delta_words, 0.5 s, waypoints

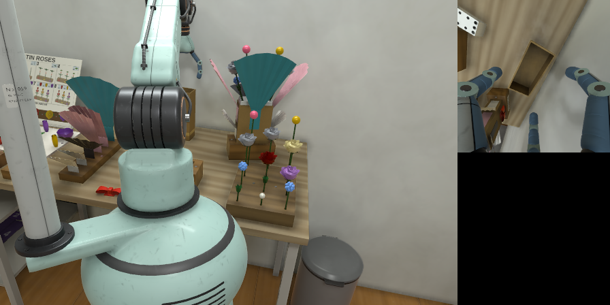R -157 360 1266, 0 100 1, 32 -1 95, 115, tips 0 -65 147, 57 33 146, -57 33 147. Base. Camera 570, 3 47 88, 100 -7 0

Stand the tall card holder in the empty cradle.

R left 7 down 19 away 5 ccw 3 open 1t500500500i500500500m500500500
